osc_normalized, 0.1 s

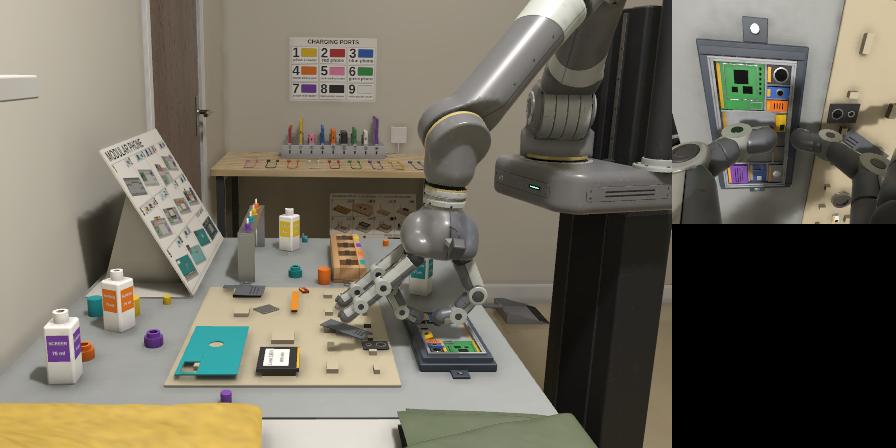R 504 352 42, 8 -2 -100, 97 -24 9, 12, tips 0 -19 158, 30 124 157, 0 17 160, -30 125 156. Camera 914 1213 407, -29 -93 -23, -96 29 2

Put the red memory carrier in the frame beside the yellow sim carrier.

[0.000, 0.001, 0.008, 0.000, 0.000, 0.000, 0.84, 0.000, 0.000, 0.000, 0.000, 0.000, 0.000, 0.000, 0.000, 0.000, 0.000, 0.000, 0.000]
